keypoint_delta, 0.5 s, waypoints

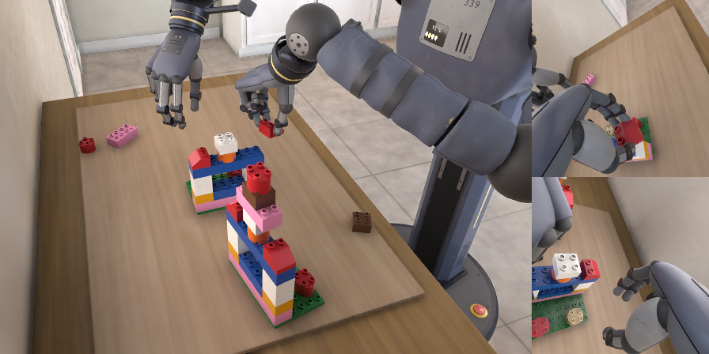R -136 410 708, 2 100 -1, -38 0 -92, 44, tips 15 17 124, 24 76 125, 6 76 125, -10 40 66, -22 39 60. L 12 414 681, 0 100 0, 62 0 -78, 25, tips 15 -27 124, 24 -67 125, 6 -68 124, -10 -41 57, -22 -41 52. Base. Camera 576, 1 62 79, 100 -1 0

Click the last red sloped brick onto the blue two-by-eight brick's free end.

R462523532522500491476501510t500500500i500501500m500500500r500500500l500500500 L468503483483501505517501492t504466485i497519494m499517493r500500500l500499499 B500500500
